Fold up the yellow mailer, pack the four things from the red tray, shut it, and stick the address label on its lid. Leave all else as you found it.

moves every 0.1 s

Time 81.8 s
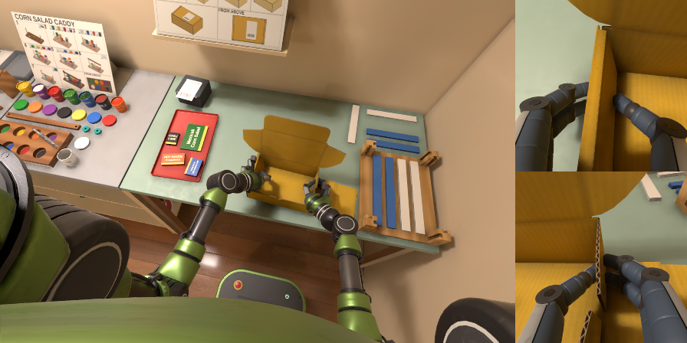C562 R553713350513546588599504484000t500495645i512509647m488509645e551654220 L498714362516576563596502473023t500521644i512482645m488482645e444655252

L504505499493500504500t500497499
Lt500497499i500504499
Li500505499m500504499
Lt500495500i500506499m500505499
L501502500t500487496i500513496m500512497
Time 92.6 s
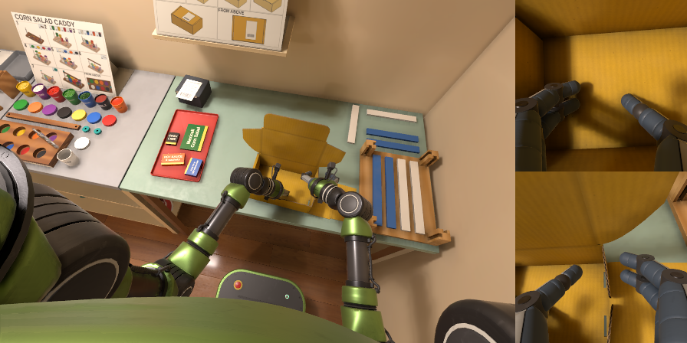C562 R552696349512570570597505478044t500469645i512530647m488530647e552654220 L513717348513589544591508458049t500533645i512468646m488467647e445655259

R501498499495500505500t500497500i500503500m500503500 L494511499t500505502
R501495499491499510500t500496500i500504500m500504500 L489511500t500505502
R498493500488498514500t500495500i500506500m500505500 L480511502500499502500t500505502
R492493501486497514500i500504500 L471512503500498503500
R485495502486496515500t500495500i500506500m500505500 L462512504499497503500t500499500
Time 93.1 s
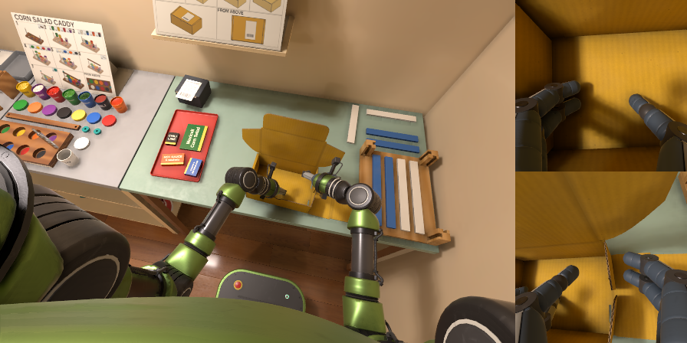C562 R551695348500579561596516479053t500464645i512535647m488535647e551654226 L509717349514589544591506459059t500545646i512468646m488469647e444655257

R480496503486495514500i500504500 L455512505499497504500t500485498i500506499m500505499
R478498504486494514500t500494500i500506500m500506500 L452512506t500474495i500513497m500512497
R478501504486494513500t500496500i500503500m500504500 L452512506500497504500t500466491i500519495m500519494
R482504503486494513500t500494500i500506500m500506500 L456511505t500474493i500514497m500515496
R488507501487494512500t500496500i500504500m500504500 L463509505500498501500t500492498i500503500m500503500
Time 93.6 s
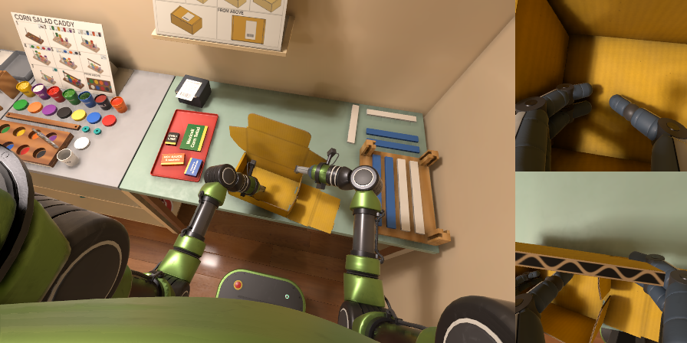C562 R542695349477588542593533481066t500458645i512541647m488541647e554655238 L490718352508589545592510463013t500515639i512484642m488485641e443655253

R498510499488495511500t500494500i500506500m500506500 L472507503499498499500t500519506i500481504m500481505
R506513497489495510500t500496500m500504500 L479506501i500475505m500477507
R514516494490496509500t500496500i500505500m500505500 L487506500t500519505i500475503m500474507
R518518493491496508500t500496500i500504500m500504500 L492508499t500518504i500480501m500474506
R520520493492497507500 Lt500517504i500486500m500477504
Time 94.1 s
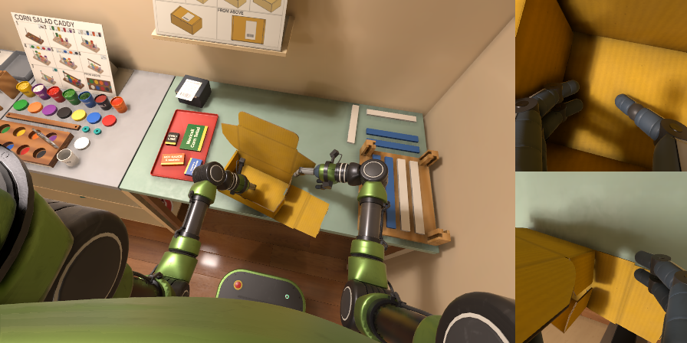C562 R544701347461588525588544482080t500451645i512548647m488548647e557654247 L483717354508589545593509465043t500526643i512464647m488469646e444655252

R520522493492498507500t500498500m500502500 Lt500516503
R520523494493498506500 L497510499499500500500t500516503i500494499
R518521494494498505500 Lt500517503i500495499
R511514496496499503500 Lt500519503i500496499m500491501
R505507498 Lt500520503i500497499m500495501
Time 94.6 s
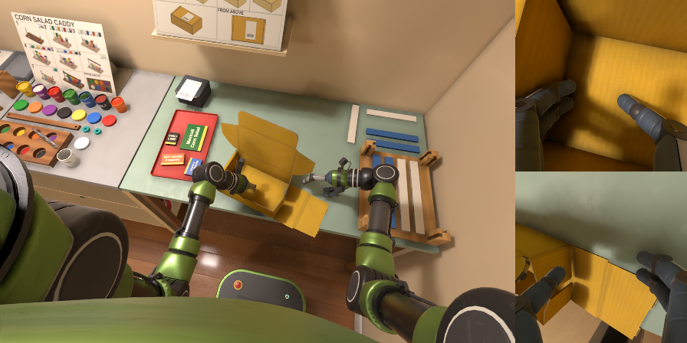C562 R552710343452586515584551480083t500449645i512549647m488549647e561653254 L483717354508589545593509465050t500528644i512462647m488459648e444655252

Lt500521503i500498499m500497501
Lt500522503i500498499m500498501
Lt500523502i500498499m500499500
L499507498500501500500t500523502m500501500
L508489497503504499500t500524502m500502500
L515468497507507498500t500512502i500501500m500502499
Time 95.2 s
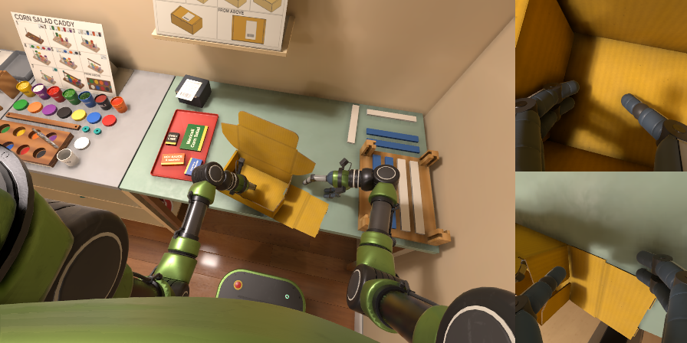C562 R553710343452586515584550479083t500449645i512549647m488549647e562652254 L483716353509588546593509464061t500540647i512465646m488461648e444654250

L512451503510508497500t500498499i500504500m500505498
L500445508511507497500t500494499m500506499
L485454513511506496500t500491499i500505501m500505500
L475466519510504496500t500488499i500504500m500505500
L469483521507503495500i500504500m500505500
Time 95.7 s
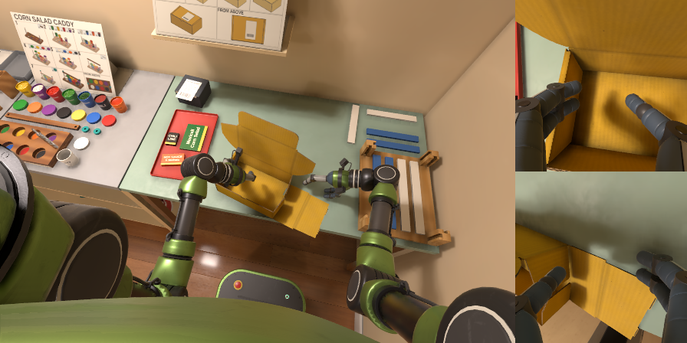C562 R553710343452586515584550479083t500449645i512549647m488549647e561653253 L482696358519580557589510456050t500536646i512470647m488468647e444654248

L469498521505503493500t500495500i500505500m500505500
R501496499 L474515515502503491500t500495500m500505500
R502492498 L480526510501503491500t500498500i500501500m500502500
R503488497 L488531504500502493500t500490497i500506498m500507498
R503487496 L494529501501501496500t500495500i500505500m500505500
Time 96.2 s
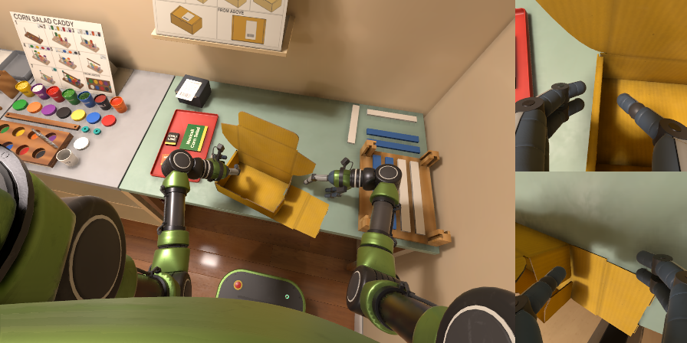C562 R554708342452586515584550479083t500449645i512549647m488549647e561653252 L472702364531574559588501452035t500526645i512475646m488474646e446655253

R503487497 L498528499m500505500
R503489497 L500525499501500500500i500500501m500501500
R502492498 L501517499501500500500t500492498i500506499m500506499
Lt500497499i500502499m500502499
L500502499t500493498i500506498m500506499
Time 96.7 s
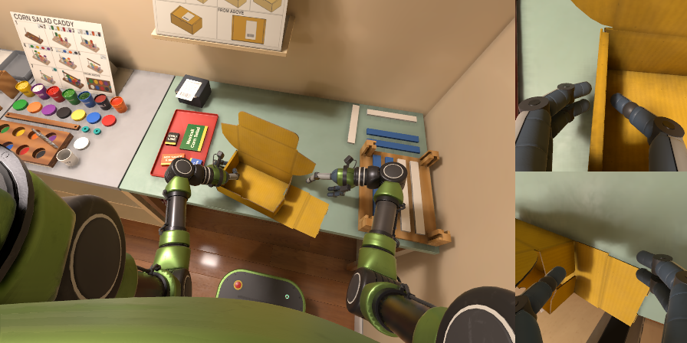C562 R555704341452586515584550479083t500449645i512549647m488549647e561653251 L472711364533573560588501452021t500519644i512481646m488481646e446655255

Lt500499502i500502501m500502501
Lt500498501i500502501m500502501
Lt500498501i500502501m500503501
Lt500496500i500504500m500504500
Lt500496500i500505500m500505500
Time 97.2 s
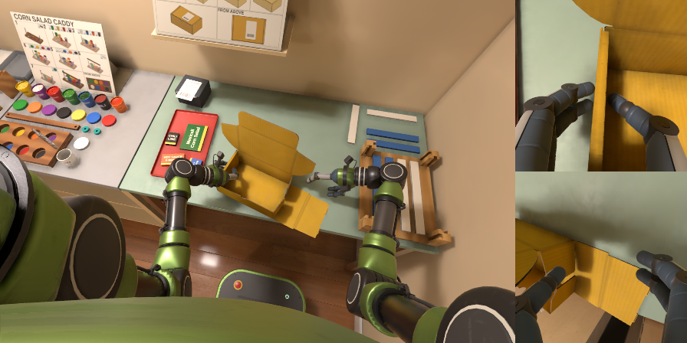C562 R555704341452586515584550479083t500449645i512549647m488549647e561653251 L472712364533573560588501452014t500515645i512485646m488485646e446655255

Lt500496500m500505500
Lt500496500i500505500m500505500
Lt500501500i500502500m500505500
Lt500496499i500503499m500503499
Lt500488494i500509496m500508496
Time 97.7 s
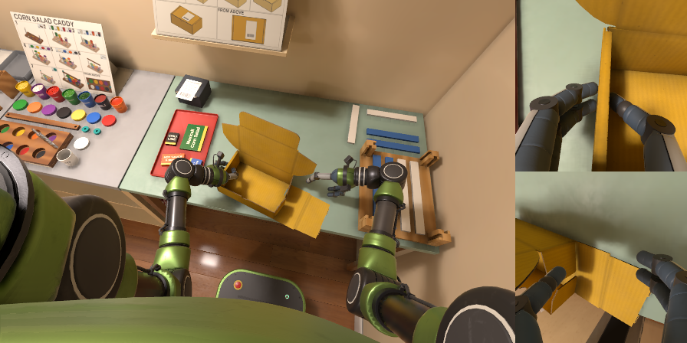C562 R555704341452586515584550479083t500449645i512549647m488549647e561653251 L472711364533573560588501452007t500513645i512489647m488489647e446655255

Lt500480489i500514493m500513493
Lt500480489i500515493m500514493
Lm500515493
Lt500482491
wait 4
L499499499
R500499498
hold
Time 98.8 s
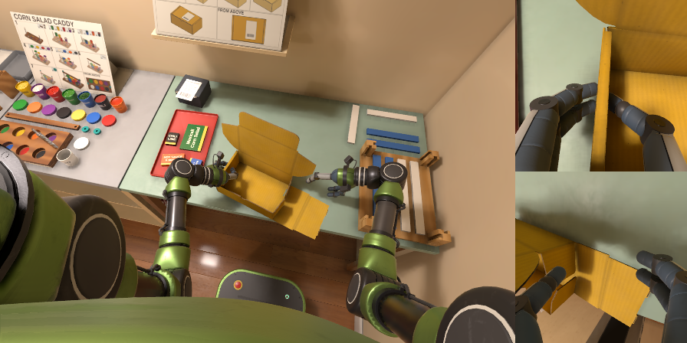C562 R555704341452586515584550479083t500449645i512549647m488549647e561653251 L472712364532573560588501452004t500510644i512489646m488489646e446655255

hold
hold
L498499499500498500500
L497499499500497500500
L494499499500494500500
L492499499500492499500
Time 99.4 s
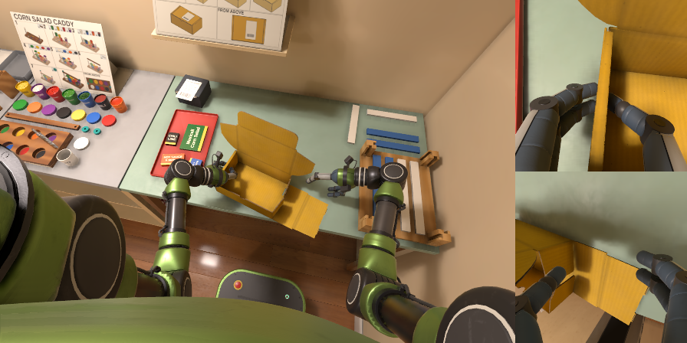C562 R555704341452586515584550479083t500449645i512549647m488549647e561653251 L471711364529573562590501456004t500510644i512490646m488489646e446655254

L490499499500489499500
L489499499500487499500
L488499500500486500500
L488499499500485500500
L489499499500486500500
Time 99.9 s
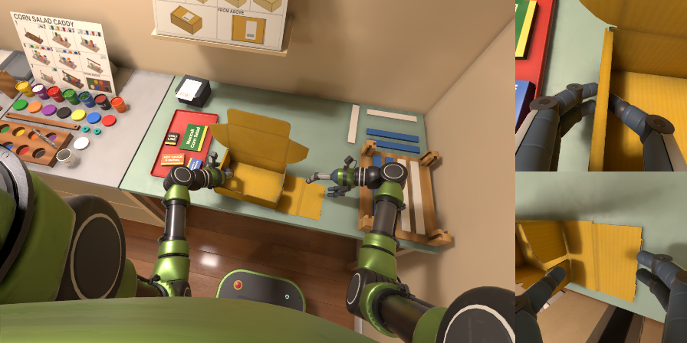C562 R555704341452586515584550479083t500449645i512549647m488549647e561653251 L465711365517573566597500475004t500510644i512490646m488489646e447654248

L490499499501488500500
L493500499501492500500
L495500499500495500500
L497499499500497499500
hold
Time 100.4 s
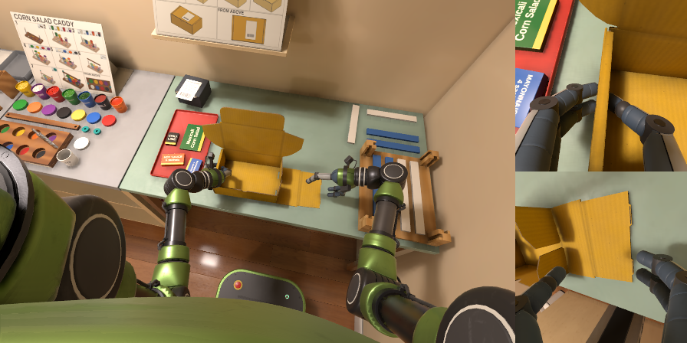C562 R555704341452586515584550479083t500449645i512549647m488549647e561653251 L463711365510573568599500485004t500510644i512490646m488489646e447654245

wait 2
Lt500487494i500511495m500512495
Lt500495498i500504498m500504498
L500500499500500500500t500501500i500499500m500499500
Lt500502500i500498500m500498500
Lt500503500i500497500m500497500
L500499499t500504500i500496500m500496500
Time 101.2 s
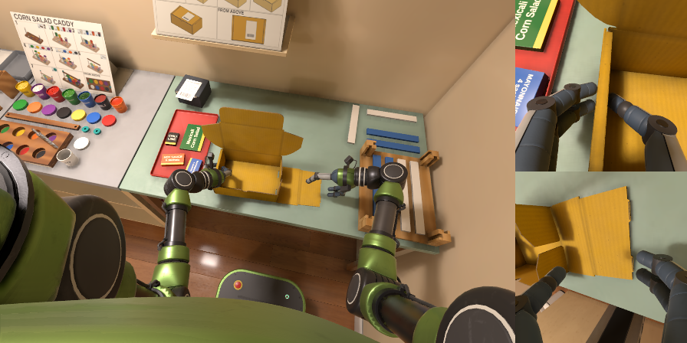C562 R555704341452586515584550479083t500449645i512549647m488549647e561653251 L462712365510573568599500486010t500514644i512487646m488486646e447654245

Lt500507500i500494500m500494500
hold
Lt500504501i500496500
Lt500502501m500498500
L500497499500500501500t500504501i500496501m500496501
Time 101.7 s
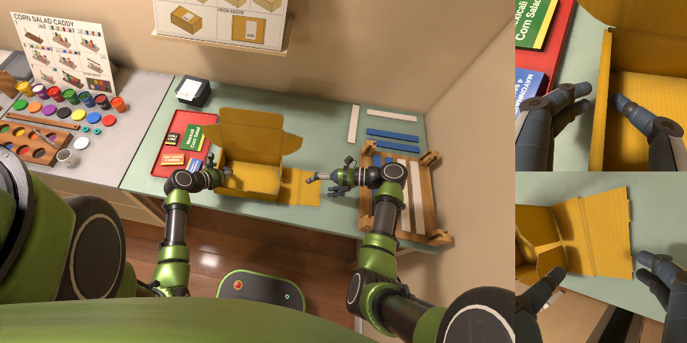C562 R555704341452586515584550479083t500449645i512549647m488549647e561653251 L462711365510573568599500486023t500521645i512481646m488481646e447654245

L500484499500501503500m500497500
L500469499500503506500t500504500i500495500m500496500
L503461497499504508500t500504500m500496500
L507462495498504508500i500496500m500496500
L514470493496505507500t500505500i500495500m500495500
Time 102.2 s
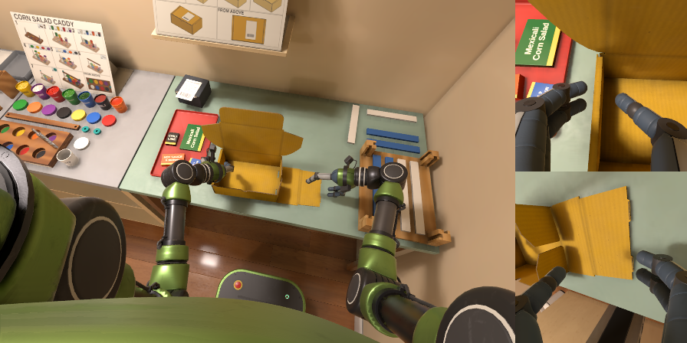C562 R555704341452586515584550479083t500449645i512549647m488549647e561653251 L464698364506575566598509481034t500526646i512475646m488475647e446654244

L520479491495505506500
L527492489493506505500t500506500i500494500m500494500
R499499500 L531504488492506503500t500504500i500496500m500496500
R498501503500499500500 L531516487491506502500t500504500i500496500m500495500
R496503507500498500500 L528526487491505501500m500497500
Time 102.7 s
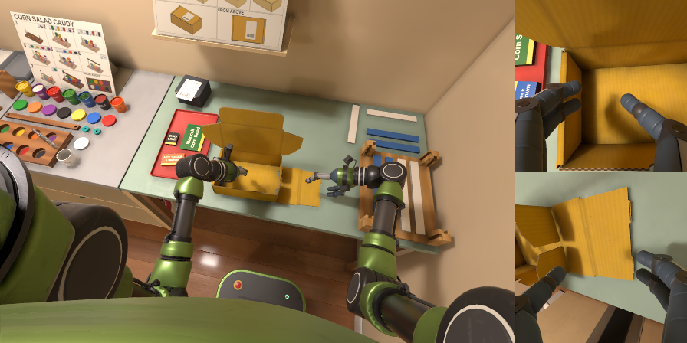C562 R555704342452586515584550480083t500449645i512549647m488549647e561653252 L476699359506582557595513471047t500533646i512469647m488468647e444654246

R495506511500497499500 L522534488490504501500t500502500i500498500
R495507513500497499500 L515539490491502500500
R495509511500497500500 L507540492492501500500
R496509508 L501537493493500500500
R497510505500499500500 L498529496
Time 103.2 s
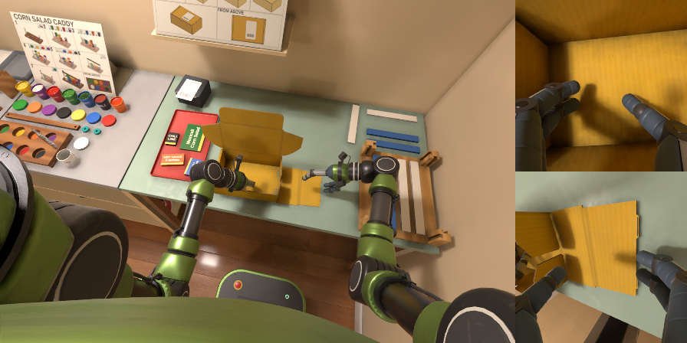C562 R553708347451586512585550483083t500449645i512549647m488549647e563651258 L481716355507589546594510468050t500534645i512467647m488467647e444654250

R498509503 L498520497
L498512498
hold
Lt500502501
hold
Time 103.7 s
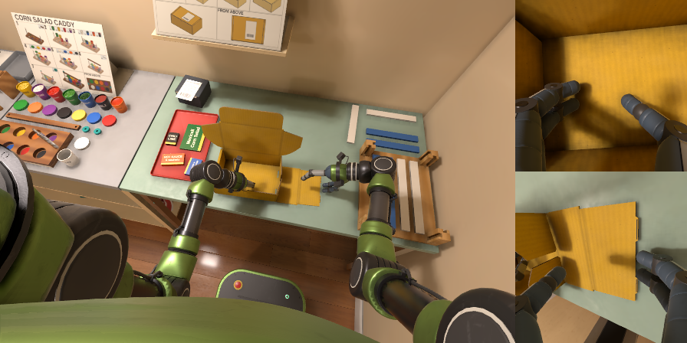C562 R552710348451587512585550483083t500449645i512549647m488549647e563651261 L481717356508589546594508467049t500533644i512467647m488467646e444655252

Lt500503502
R499500500 L498511498
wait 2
R499500501 Lt500504502
Lm500501501
L498511498499499502500t500505502
hold
Lt500505502
hold
R499503502 Lt500506502
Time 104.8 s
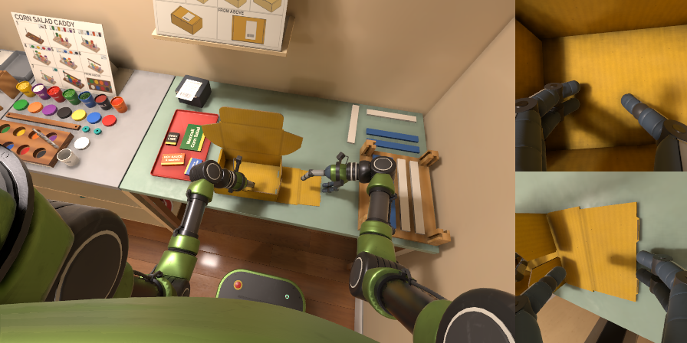C562 R552710348452587512585550483083t500449645i512549647m488549647e563651261 L481717356509589545594508467049t500533645i512467647m488467647e444655252

R497507503500499500500
R495509503
R494506503 Lt500507502
R492503502
R491501502
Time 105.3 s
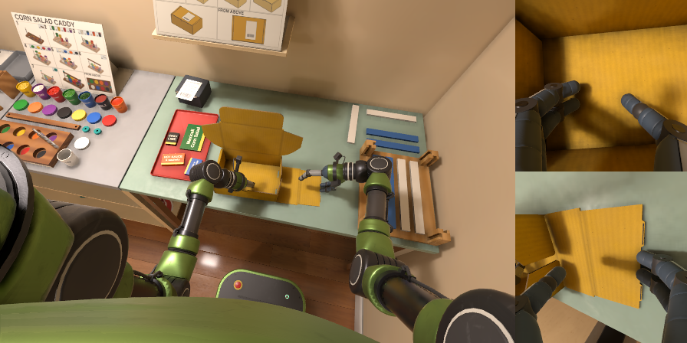C562 R550712350452587512585550484084t500449645i512550647m488550646e563650262 L481717356509589545594507467049t500533646i512467647m488467647e444655253

R491499501m500501500
R493496501 Lt500508501
R494493500m500497500
R495490500
R495486500i500495500m500494501 Lt500509501
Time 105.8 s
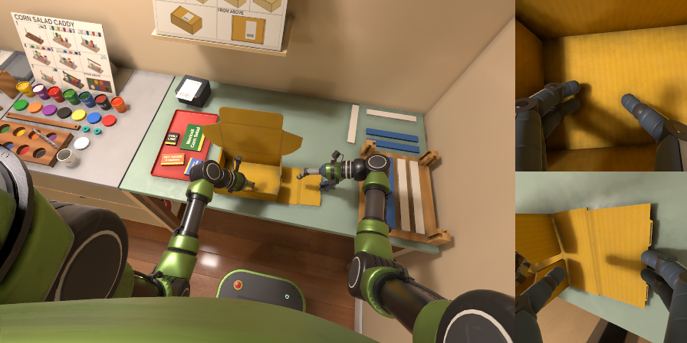C562 R548709350452587512586549484089t500449645i512554646m488555646e562651261 L481717356508589545594508468049t500533645i512467647m488467647e444655252

R494483500i500494500m500493501
R491480500i500493500m500491501
R488478501i500492500m500490501 Lt500509502m500499500
R485479501i500491500m500489501
R483482501i500490500m500488501
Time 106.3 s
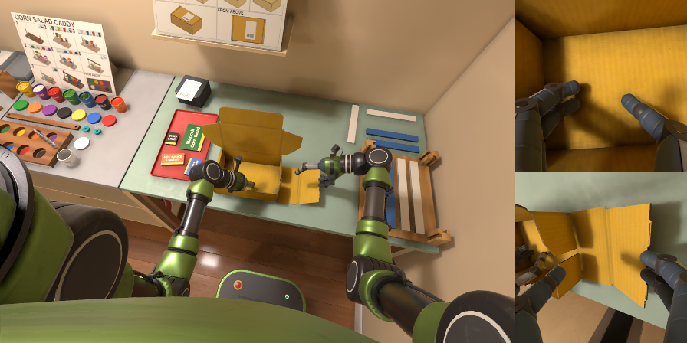C562 R545700350453587512586549484086t500449645i512550646m488555646e561651259 L481717356508589545594508468049t500533645i512467647m488467646e444655252

R482486501m500488501 Lt500510502
R482489501i500501501m500486501
R485493501i500504501m500485501
R489497501i500504500m500483501 Lt500511502
R500499499
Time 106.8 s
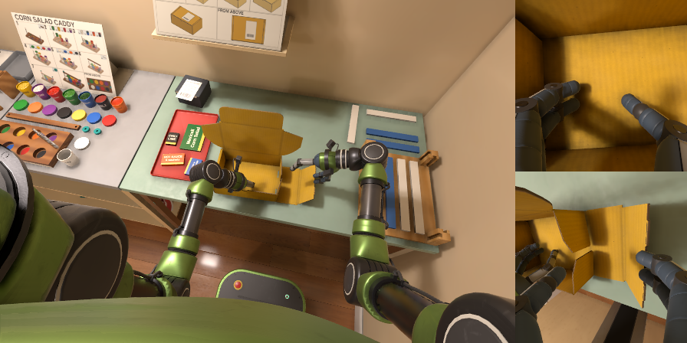C562 R541696351453588512586548484084t500449645i512549647m488551646e560652259 L481717356509589545594507468049t500533645i512467647m488467646e444655253

R515500497m500485501
R527507495i500501500
R533518495m500504500 Lt500511502m500499501
R528531497m500509500
R516541499m500510500 Lm500498501
